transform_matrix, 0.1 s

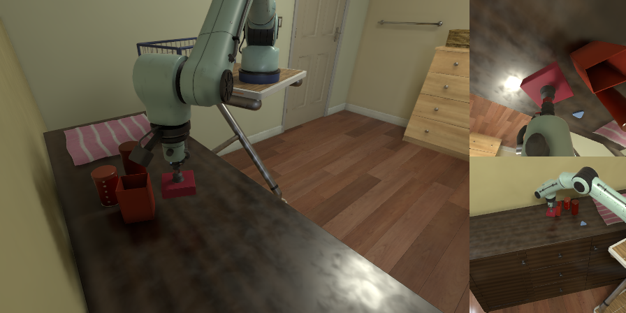R 443 -718 92, 0 0 -100, -86 -50 0, 0. Camera 764 -991 385, -48 72 -50, 83 56 0
matrix: 0.503 -0.864 -0.003 0.443 -0.864 -0.503 -0.002 -0.718 0.000 0.003 -1.000 0.092; gripper: 0.000

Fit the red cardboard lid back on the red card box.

matrix: 0.503 -0.864 -0.004 0.423 -0.864 -0.503 0.001 -0.731 -0.003 0.003 -1.000 0.131
